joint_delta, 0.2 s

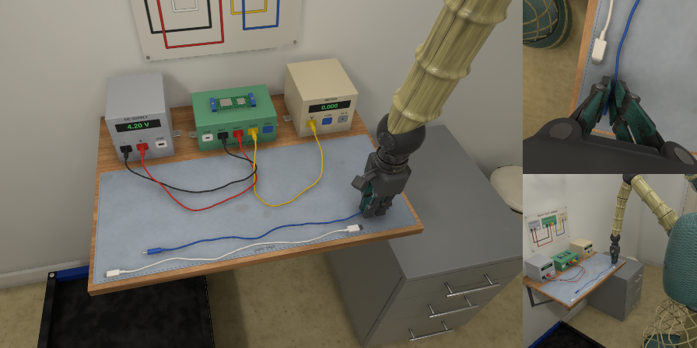R joints 140 28 -24 125 -27 -8 114, 486 -508 25, 0 0 -100, 85 -53 0, 10. Torso joints 678. Camera 289 66 755, 46 -48 -75, -71 -70 1

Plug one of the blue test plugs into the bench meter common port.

R540508500494449455464490
